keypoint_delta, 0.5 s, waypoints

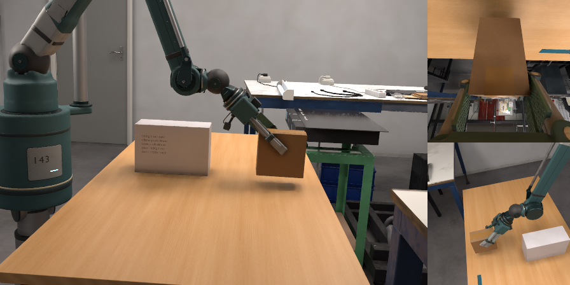R 239 363 1631, 73 68 -4, 6 0 100, 82. Camera 507, 1 22 98, 100 -4 0

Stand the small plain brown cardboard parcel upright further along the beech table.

R455486326501497503501498494
